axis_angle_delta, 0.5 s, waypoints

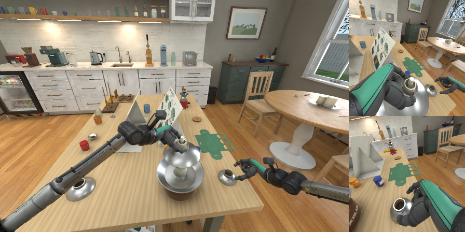R 509 -391 68, 34 63 -70, 88 -48 0, 43, tips 15 7 124, 15 86 126, 6 44 74, -10 40 66, -22 39 60. L 534 -116 249, -16 -69 -70, -97 22 1, 32, tips 15 -14 124, 15 -77 125, 6 -45 62, -10 -43 56, -22 -42 51. Base. Camera 124 -16 619, 86 -15 -49, -17 -99 1

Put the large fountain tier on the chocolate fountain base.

right position: 0.0 0.0 0.0; gripper: 4.3; thumb: 0.0 0.0 0.0; index: -0.1 0.0 0.0; middle: 0.0 0.0 0.0; ring: 0.0 0.1 -0.1; little: 0.0 0.0 0.0
left position: 0.0 0.1 -4.1; rotation: 0.39 -0.75 -0.54 0.9; gripper: 1.7; thumb: 0.2 -2.1 -0.3; index: 0.2 2.1 -0.4; middle: 0.0 0.1 0.1; ring: 0.0 0.0 0.0; little: 0.0 0.0 0.0
base: 0.0 0.0 0.0
